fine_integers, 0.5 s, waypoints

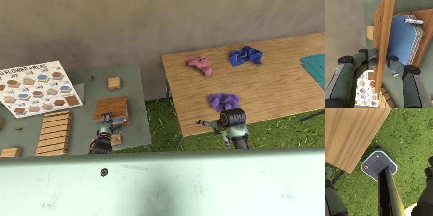R 300 -284 95, 0 -1 -100, -67 -74 1, 126, tips 0 -98 130, 12 96 133, -12 96 132. L 413 291 114, 88 14 -45, -44 -7 -89, 8, tips 0 16 147, 12 -10 145, -12 -10 146. Base. Camera 113 -2 803, 45 -1 -89, -3 -100 0
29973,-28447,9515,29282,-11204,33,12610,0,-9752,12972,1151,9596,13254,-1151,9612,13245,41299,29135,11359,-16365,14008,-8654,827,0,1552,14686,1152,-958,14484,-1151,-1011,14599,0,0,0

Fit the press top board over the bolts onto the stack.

29986,-28426,9506,29283,-11204,19,12610,0,-9750,12977,1151,9711,13174,-1151,9721,13170,40874,29099,9677,-17378,14864,-7850,1970,0,2183,14613,1151,-1572,14537,-1151,-1660,14600,10,-4,-2
